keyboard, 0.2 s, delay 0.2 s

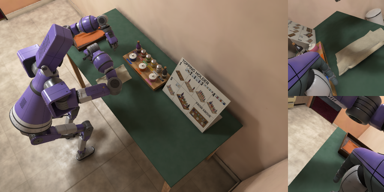R -416 1256 1084, 0 100 1, -61 -1 79, 11, tips 15 28 125, 15 65 125, 6 43 74, -10 40 66. L -257 1256 1204, 1 100 -1, -61 1 79, 16, tips 15 -25 125, 15 -69 125, 6 -43 74, -10 -40 66. Base. Camera 1367, -1 85 52, 100 1 0

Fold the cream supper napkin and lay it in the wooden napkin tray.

R> x1 L> x1 B -2 -18 0.0
